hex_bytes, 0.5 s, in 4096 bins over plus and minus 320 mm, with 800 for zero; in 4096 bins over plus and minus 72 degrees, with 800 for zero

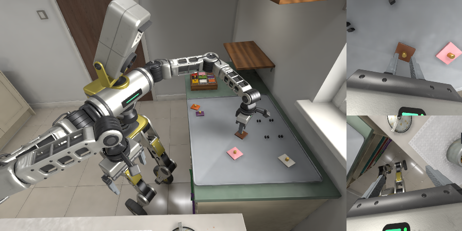R -182 511 288, 0 100 0, -57 0 -82, 110. L 305 705 634, 0 100 0, -64 0 -77, 31. Base. Camera 753, -6 67 74, 100 8 0

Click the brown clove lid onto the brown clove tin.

8008008008008008000008047FE8838008007F9B8D800800800
